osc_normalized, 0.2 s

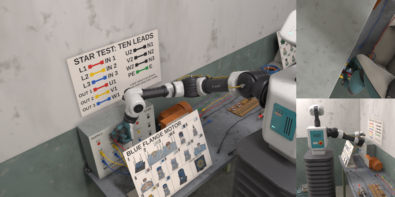R 489 -539 206, 87 -16 -46, -47 -5 -88, 0, tips 17 39 106, 18 58 108, 7 45 63, -10 43 55, -22 42 51. Base. Camera 758 417 1004, -38 -77 -52, -87 49 -9

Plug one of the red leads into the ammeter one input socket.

[0.003, -0.039, 0.008, 0.000, 0.000, 0.000, 1.00, 0.000, 0.000, 0.000, 0.000, 0.000, 0.000, 0.000, 0.000, 0.000, 0.000, 0.000, 0.000, 0.000, 0.000, 0.000, 0.000, 0.000, 0.000]
